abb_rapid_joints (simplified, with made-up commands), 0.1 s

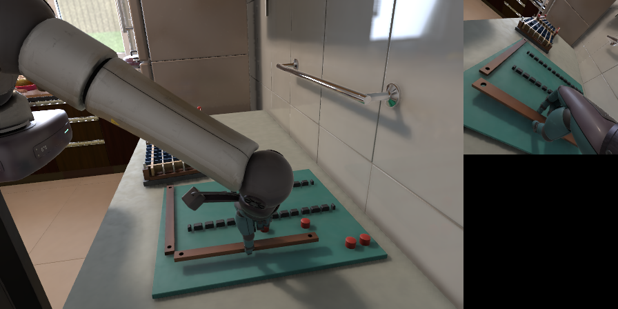R joints 49 77 35 59 -2 68 -119, 558 -196 46, 0 2 -100, 5 100 2, 7, tips 15 30 124, 16 61 125, 6 43 71, -10 40 64, -19 35 60. Torso joints 740. Base. Camera 490 -651 437, 10 91 -40, 99 -13 -6
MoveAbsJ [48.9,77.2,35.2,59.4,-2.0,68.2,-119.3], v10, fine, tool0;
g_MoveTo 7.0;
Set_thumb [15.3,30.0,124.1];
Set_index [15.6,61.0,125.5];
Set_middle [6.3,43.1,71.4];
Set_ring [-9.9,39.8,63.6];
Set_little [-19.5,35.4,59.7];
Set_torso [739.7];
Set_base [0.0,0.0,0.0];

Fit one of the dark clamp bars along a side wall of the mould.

MoveAbsJ [50.4,68.5,36.9,68.8,0.9,64.6,-113.5], v400, fine, tool0;
g_MoveTo 0.0;
Set_thumb [16.2,38.7,121.3];
Set_index [17.3,52.4,123.0];
Set_middle [6.3,43.0,71.7];
Set_ring [-10.1,39.9,63.6];
Set_little [-18.8,35.4,59.9];
